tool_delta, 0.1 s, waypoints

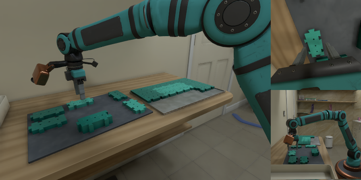R -260 254 617, 1 100 0, 58 0 -82, 65. Camera 316, -1 36 93, 100 2 0

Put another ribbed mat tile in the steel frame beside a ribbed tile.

R492497505500499500500
